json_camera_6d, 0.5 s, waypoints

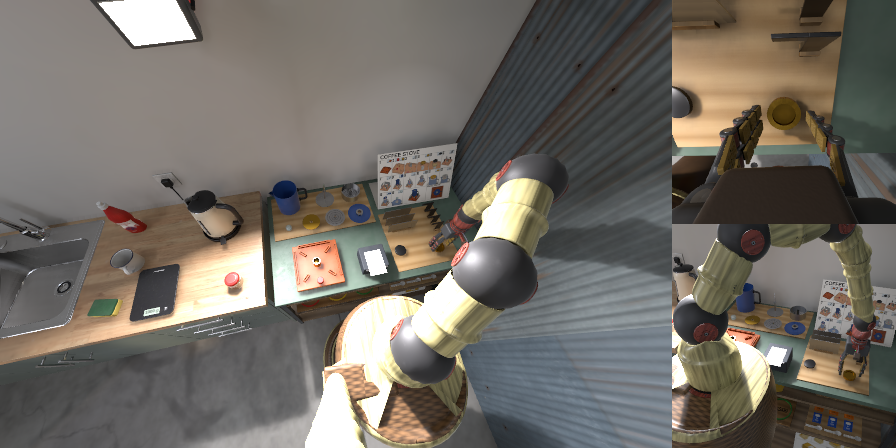R 509 99 1089, 0 50 87, 97 -20 12, 72. Base. Camera 1896, 0 -50 -87
{"arm": {"position": [0.509, 0.099, 1.089], "rotation": [-0.234, -0.841, 0.488, 0.972, -0.203, 0.117], "gripper": 0.072}, "base": [0.000, 0.000, 0.000]}

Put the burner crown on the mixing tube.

{"arm": {"position": [0.508, 0.109, 1.106], "rotation": [-0.233, -0.840, 0.489, 0.972, -0.201, 0.119], "gripper": 0.072}, "base": [0.000, 0.001, 0.000]}
